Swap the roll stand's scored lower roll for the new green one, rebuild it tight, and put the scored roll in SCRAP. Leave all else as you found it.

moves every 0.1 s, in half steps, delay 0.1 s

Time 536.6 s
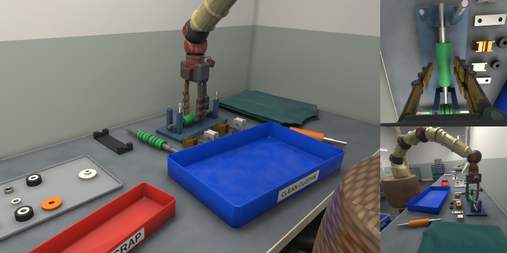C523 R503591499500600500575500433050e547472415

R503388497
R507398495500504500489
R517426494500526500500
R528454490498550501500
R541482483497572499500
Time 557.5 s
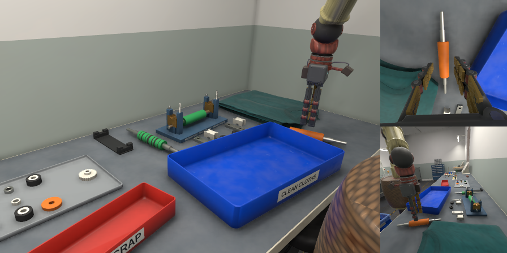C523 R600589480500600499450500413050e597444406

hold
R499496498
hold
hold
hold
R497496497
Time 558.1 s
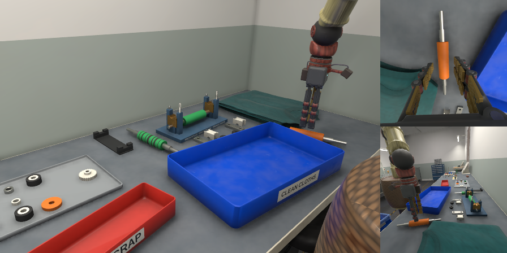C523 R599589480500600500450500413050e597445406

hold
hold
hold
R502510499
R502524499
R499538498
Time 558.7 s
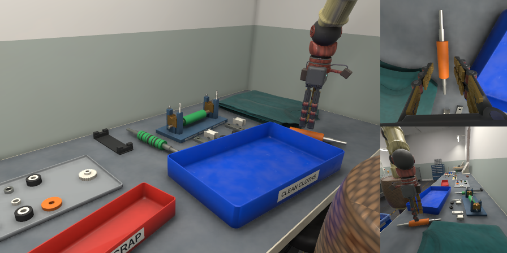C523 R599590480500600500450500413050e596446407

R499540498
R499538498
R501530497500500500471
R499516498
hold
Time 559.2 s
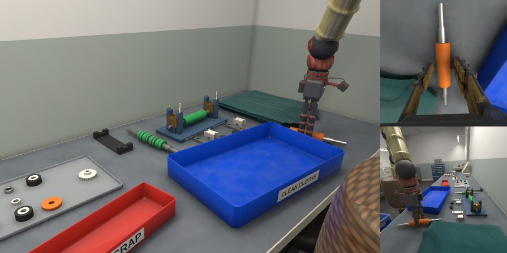C523 R599600480500600499450499413050e597452411

hold
R501496496
hold
hold
R499496498
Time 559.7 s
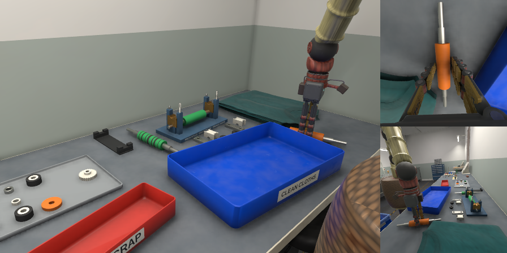C523 R599601480500600499450500413035e597453411

hold
hold
R499474498
R499446498
R500408500
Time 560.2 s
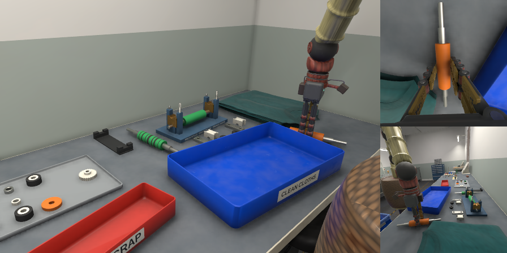C523 R599601480500600499450499413031e597452411

R499384498
R499374498
R499378498
R490400502500496500500
R474426505500490500500
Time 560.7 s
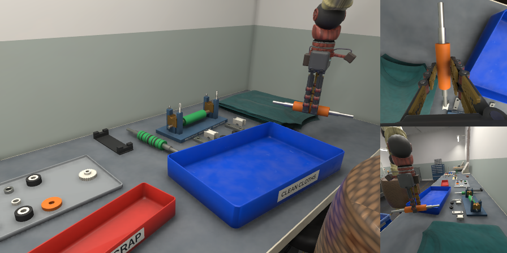C523 R599575480500600500450500413030e596437400

R441460508500478500500
R412480517500464500500
R392492518500456500500
R386492520501452502500
R383492519501452502500
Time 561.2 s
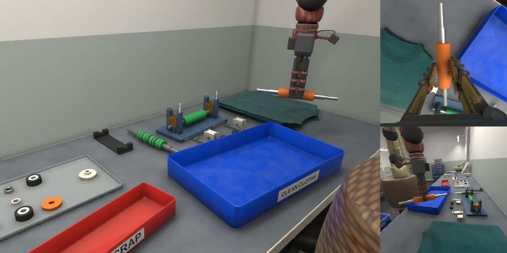C523 R583566484501600500471500404031e588434399

R386492520501452502500
R384492521501452502500
R386494520501452502500
R384494521503452501500
R383494519503452501500
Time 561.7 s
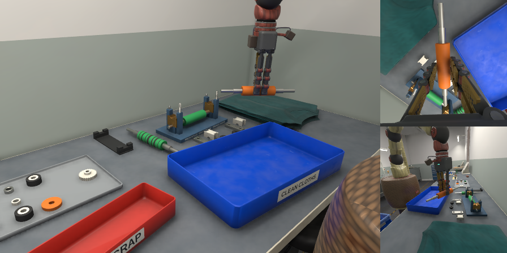C523 R553565489500600499514499401031e574440403

R383492519501452502500
R386492520501454502500
R386494520501454502500
R386494520503452501500
R395498517503454501500
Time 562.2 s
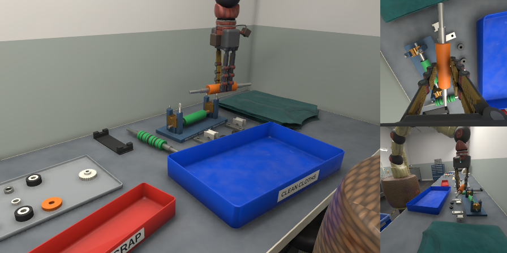C523 R524565495500600499553499415031e559449407

R412502515501460502500
R441514508501476502500
R472524504501490502500
R493518498
R501504497
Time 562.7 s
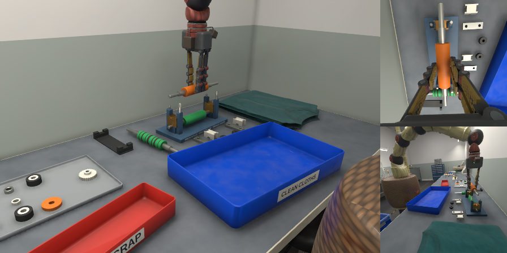C523 R504569499500600499575499433031e549460411

hold
hold
hold
hold
R501514497
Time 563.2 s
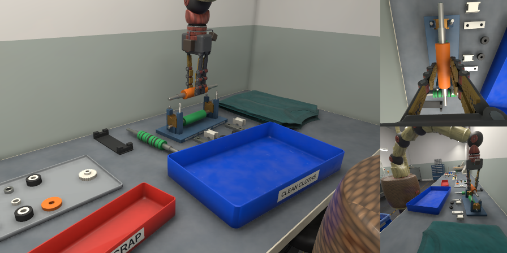C523 R504570499500600499574500433031e549461411

R499534498502500499500
R501552496
R499552498
R501540497
R501526497
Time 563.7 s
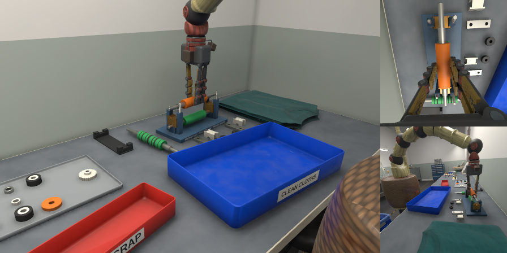C523 R504580499500600500575500433031e548466413

R501516497
R501514496
R501506497
R501498497
hold
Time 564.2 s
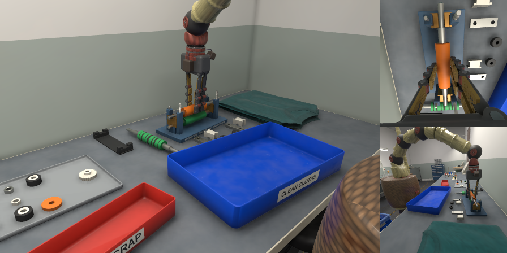C523 R504586499500600500575500433031e547469414

hold
R501498496500500500519
hold
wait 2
R501496497
hold
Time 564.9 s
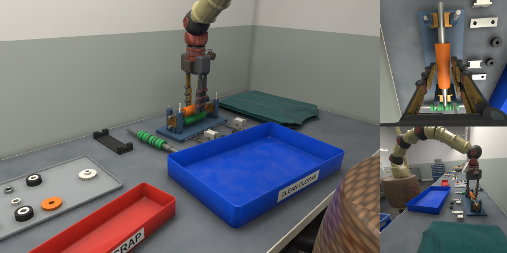C523 R504587499500600500574500433042e547469414

hold
hold
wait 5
R501472496
R501446496
R501414497
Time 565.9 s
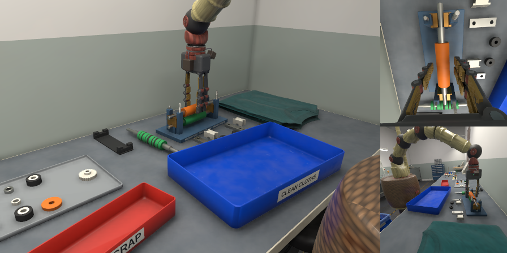C523 R504584498500600500574500433050e547469414

R506404498500502500489
R518414502500516500500
R536440506498536501500
R560470512498562501500
R578486521500580500500
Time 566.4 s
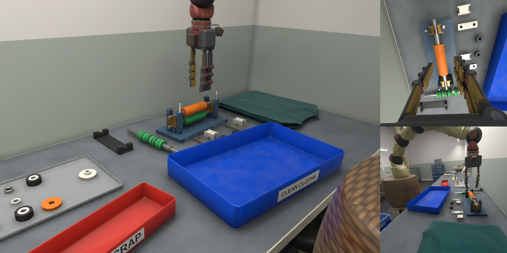C523 R509565499500600500562500422047e551457411

R588498521500588500500
R588498519500590500500
R586494520500592500500
R585496518499592498500
R585500516499590498500
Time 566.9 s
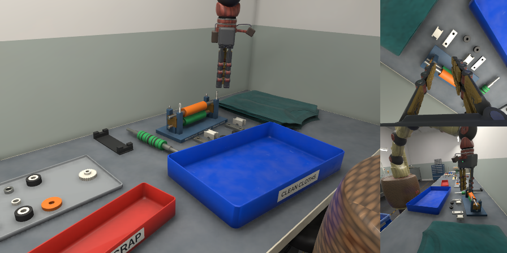C523 R530565506499600500489500401039e561454413

R578508516500586500500
R564526513500570500500
R548548508500548500500
R525576504499524498500
R509592501
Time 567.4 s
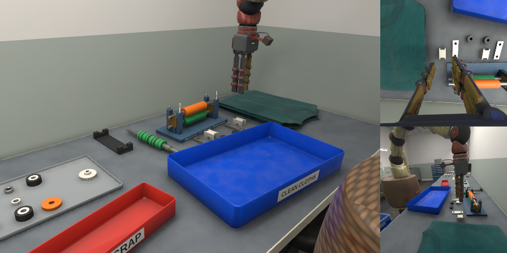C523 R547572510499600500434499424039e570457416

R499584496
R497556497
R499522496
hold
hold
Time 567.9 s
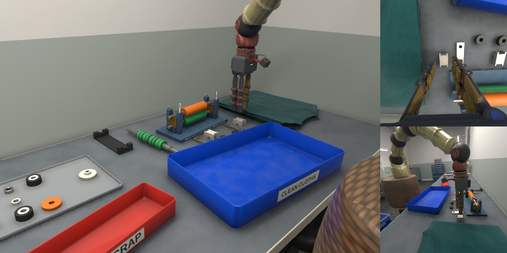C523 R547588510500600499434500425039e569467421

hold
hold
hold
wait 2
R499496496
hold
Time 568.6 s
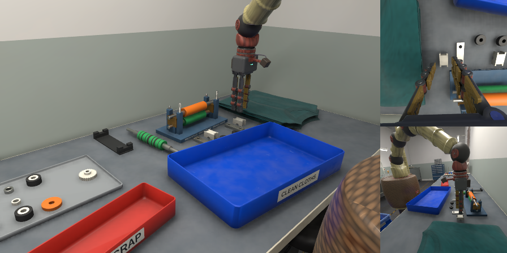C523 R547588510500600500434500425039e569467421

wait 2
R501508497
R501524497
R501538497
R499540498
R499538496
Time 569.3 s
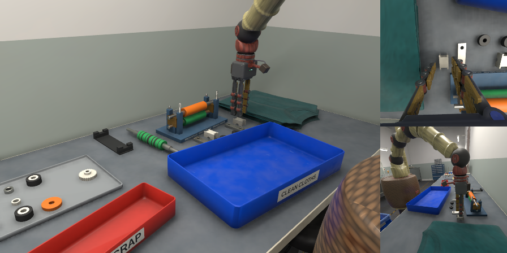C523 R547594510500600499434500425039e569470422

R499528496503502501475
R499514498
R501504497
hold
hold
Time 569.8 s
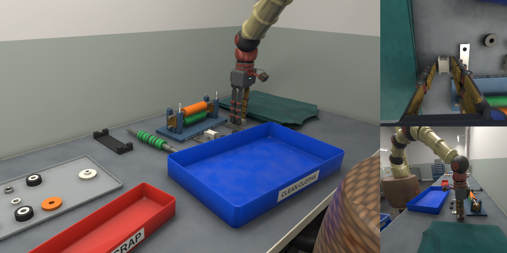C523 R547600510500600500433500426038e569474423

hold
hold
hold
hold
hold
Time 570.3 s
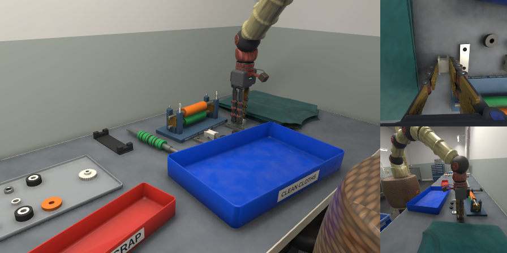C523 R547600510500600500433500426025e569474423

R499470496
R499440496
R499404498
R501386496
R501374497
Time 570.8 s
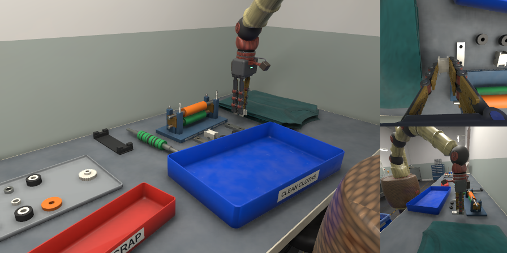C523 R547588510500600501433500426024e569467421

R499376498
R487400500
R468428505
R435462513
R408486521
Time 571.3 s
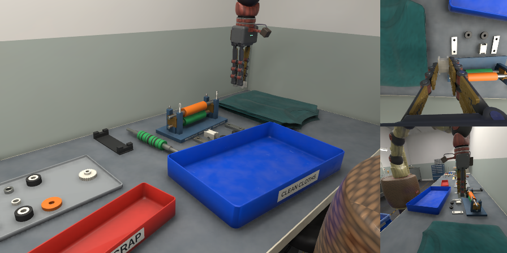C523 R543563511500600500433500426024e569455416

R396500525
R404506522
R435516513
R465524504
R491520499
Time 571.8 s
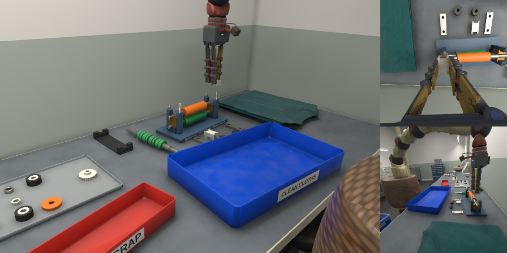C523 R521566517501600500433500426024e557468420

hold
hold
hold
hold
R497516497500498500500
R497534499
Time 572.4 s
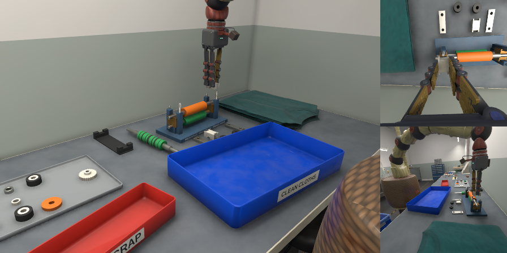C523 R520568517500600500433500426024e557471421

R497546497
R499540498
R501532497
R503526497
R501524497
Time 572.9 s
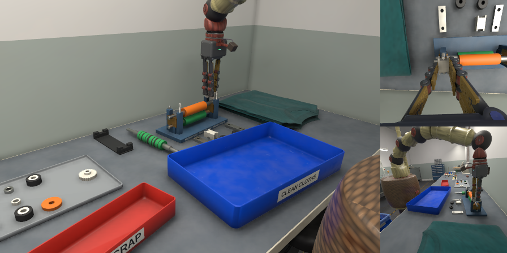C523 R520578517500600500434500425024e556477423

R501522497
R501510497
hold
hold
R501498497502500499515
